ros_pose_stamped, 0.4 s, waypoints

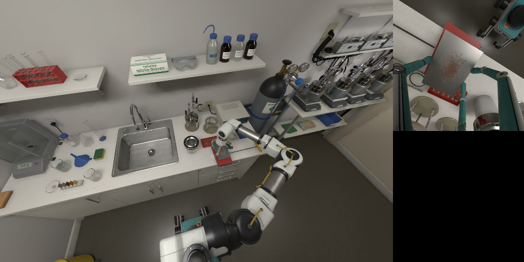R 512 -327 92, 6 -1 -100, 1 100 -1, 87, tips 0 -78 198, 25 27 199, -21 28 198. Base. Head -14 53. Camera 56 -30 1039, 58 -14 -80, -25 -97 -1
pose: {position: {x: 0.5119, y: -0.3274, z: 0.0924}, orientation: {x: 0.004, y: 0.999, z: -0.005, w: 0.032}}
gripper: {position: 0.0870}
thumb: {thumb_x: 0.0000, thumb_y: -0.0785, thumb_z: 0.1980}
index: {index_x: 0.0246, index_y: 0.0271, index_z: 0.1986}
middle: {middle_x: -0.0209, middle_y: 0.0277, middle_z: 0.1976}
base: {forward: 0.0000, left: 0.0000, turn_left: 0.000}
head: {pan: -0.250, tilt: 0.920}

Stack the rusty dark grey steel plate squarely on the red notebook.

pose: {position: {x: 0.5133, y: -0.3378, z: 0.0673}, orientation: {x: 0.020, y: 1.000, z: -0.002, w: 0.003}}
gripper: {position: 0.0721}
thumb: {thumb_x: 0.0010, thumb_y: -0.0291, thumb_z: 0.1972}
index: {index_x: 0.0165, index_y: -0.0068, index_z: 0.1919}
middle: {middle_x: -0.0227, middle_y: -0.0078, middle_z: 0.1925}
base: {forward: -0.0002, left: -0.0006, turn_left: 0.000}
